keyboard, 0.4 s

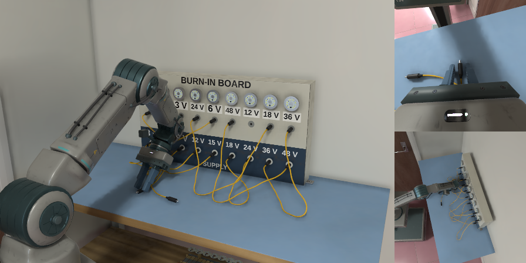R -183 526 1150, -40 76 -51, -79 0 62, 26. Base. Camera 545, -1 29 96, 100 2 0

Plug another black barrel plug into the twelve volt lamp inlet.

> f4 x26
